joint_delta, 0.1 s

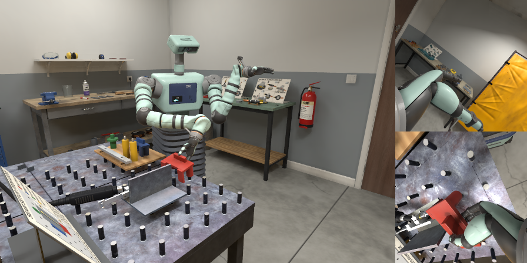R joints 68 29 -62 77 78 -135 -21, 583 -210 901, 53 -82 -19, -14 14 -98, 29, tips 12 19 104, 17 60 106, 4 61 106. L joints 61 -10 30 135 21 -107 97, 533 259 1266, 88 -46 -8, -47 -88 -5, 81, tips 13 10 103, 18 -89 104, 3 -89 105. Torso joints 249. Base. Camera 1524 -559 1313, -87 40 -28, 42 91 -1

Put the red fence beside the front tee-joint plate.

R507459461431428520513485t502527491i500482494m500489497 L500500501501501499500500t500500500 B500500500
